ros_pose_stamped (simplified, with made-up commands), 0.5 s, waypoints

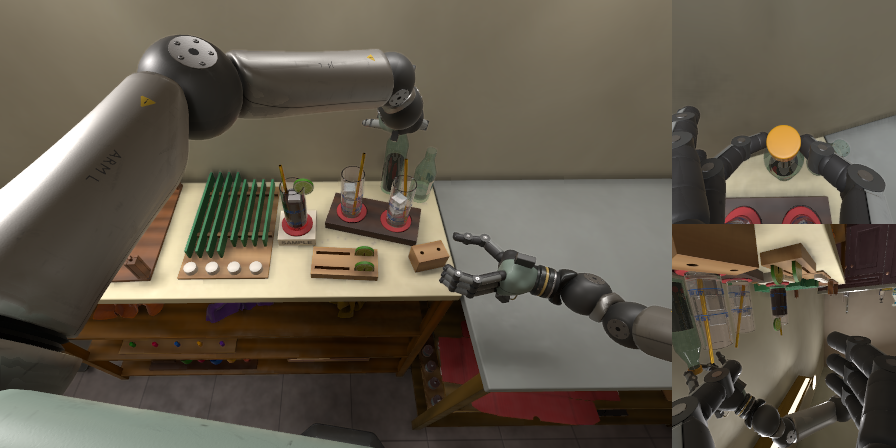R 519 -187 151, 28 96 -9, -96 28 0, 84, tips 0 -52 145, 23 49 147, 0 50 147, -23 49 146. L 817 -55 259, 76 -10 -64, -18 -98 -6, 25, tips 0 22 144, 23 -85 142, 0 -21 146, -23 -85 142. Base. Head 8 52. Camera 131 7 723, 61 9 -79, 14 -99 0
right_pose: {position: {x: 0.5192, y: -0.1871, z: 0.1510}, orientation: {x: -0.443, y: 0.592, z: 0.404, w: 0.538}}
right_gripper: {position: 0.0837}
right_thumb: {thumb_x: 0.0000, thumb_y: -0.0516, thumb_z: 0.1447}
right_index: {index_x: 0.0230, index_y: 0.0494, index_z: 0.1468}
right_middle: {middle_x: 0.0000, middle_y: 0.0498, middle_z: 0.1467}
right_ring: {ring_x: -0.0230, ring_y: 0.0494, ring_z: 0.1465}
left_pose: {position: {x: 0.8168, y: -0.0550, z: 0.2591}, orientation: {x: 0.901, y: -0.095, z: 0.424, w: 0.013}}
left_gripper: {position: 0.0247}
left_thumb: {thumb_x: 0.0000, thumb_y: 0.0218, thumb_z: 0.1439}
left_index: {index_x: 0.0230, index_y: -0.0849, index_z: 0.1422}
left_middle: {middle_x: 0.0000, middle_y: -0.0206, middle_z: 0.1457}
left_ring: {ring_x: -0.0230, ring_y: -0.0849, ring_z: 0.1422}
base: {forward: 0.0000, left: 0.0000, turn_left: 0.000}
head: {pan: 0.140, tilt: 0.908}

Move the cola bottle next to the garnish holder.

right_pose: {position: {x: 0.5193, y: -0.1869, z: 0.1509}, orientation: {x: -0.443, y: 0.592, z: 0.404, w: 0.538}}
right_gripper: {position: 0.0844}
right_thumb: {thumb_x: 0.0000, thumb_y: -0.0526, thumb_z: 0.1451}
right_index: {index_x: 0.0230, index_y: 0.0496, index_z: 0.1467}
right_middle: {middle_x: 0.0000, middle_y: 0.0497, middle_z: 0.1467}
right_ring: {ring_x: -0.0230, ring_y: 0.0497, ring_z: 0.1465}
left_pose: {position: {x: 0.8153, y: -0.0579, z: 0.2792}, orientation: {x: 0.900, y: -0.095, z: 0.424, w: 0.012}}
left_gripper: {position: 0.0101}
left_thumb: {thumb_x: 0.0000, thumb_y: -0.0046, thumb_z: 0.1316}
left_index: {index_x: 0.0230, index_y: -0.0802, index_z: 0.1443}
left_middle: {middle_x: 0.0000, middle_y: 0.0199, middle_z: 0.1227}
left_ring: {ring_x: -0.0230, ring_y: -0.0802, ring_z: 0.1443}
head: {pan: 0.143, tilt: 0.907}
